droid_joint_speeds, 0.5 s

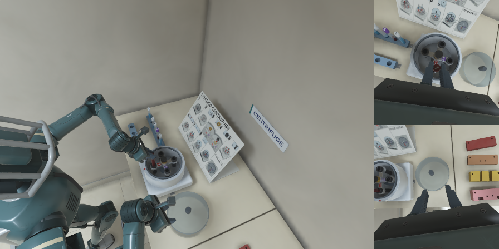R joints 103 71 -78 133 -97 91 62, 409 -263 250, 50 0 -87, -1 -100 0, 43. L joints 95 21 -81 111 -116 97 85, 473 21 224, 56 -2 -83, -4 -100 0, 16. Torso joints 344. Base. Camera 300 -518 1050, 37 55 -75, 85 -52 3

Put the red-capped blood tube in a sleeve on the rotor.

[0.00, 0.00, 0.00, 0.00, 0.00, 0.00, 0.00, 0.61, -0.16, 0.01, -0.14, 0.05, -0.20, -0.10, 0.08, 1.00, 0.000, 0.000, 0.000, 0.000]
